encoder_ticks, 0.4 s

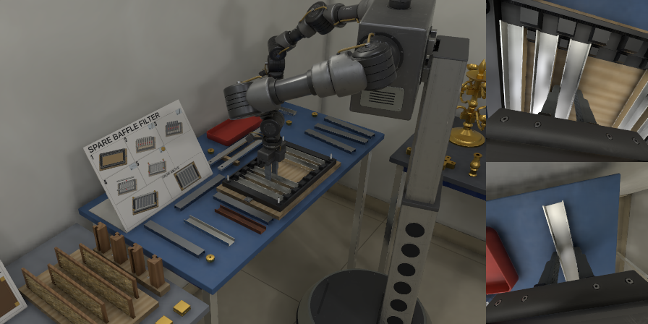R joints 72 34 -125 47 -45 17 -52, 566 -476 865, 0 0 -100, -24 -97 0, 29. L joints 70 9 -115 96 -64 -22 -21, 397 83 885, 0 0 -100, -29 -96 0, 29. Torso joints 928. Base. Camera -80 1573 1949, 31 -78 -54, -93 -36 -1
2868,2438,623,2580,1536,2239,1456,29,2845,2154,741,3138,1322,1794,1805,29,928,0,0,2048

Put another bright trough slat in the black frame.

2887,2453,627,2612,1524,2226,1460,0,2857,2156,748,3158,1308,1799,1822,44,928,0,0,2048
